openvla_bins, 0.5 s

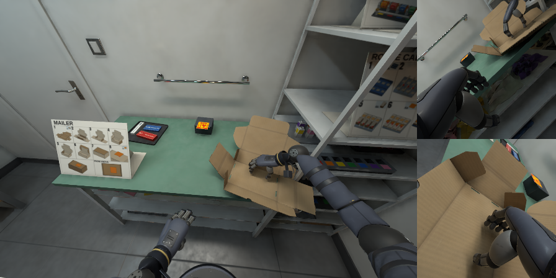R 263 181 719, 0 75 66, -88 -32 36, 62, tips 15 8 125, 21 85 126, 4 86 125, -12 86 122, -28 88 109. L -76 332 512, 14 44 89, -34 86 -37, 62, tips 15 -8 125, 21 -85 125, 4 -86 125, -12 -86 122, -28 -88 109. Base. Head 5 42. Camera 1442, 0 -75 -67

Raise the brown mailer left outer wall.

128 128 129 129 126 125 166 128 128 128 128 128 128 128 128 128 128 128 128 128 128 128 128 130 125 130 126 123 166 128 128 128 128 128 128 128 128 128 128 128 128 128 128 128 128 128 128 128 128
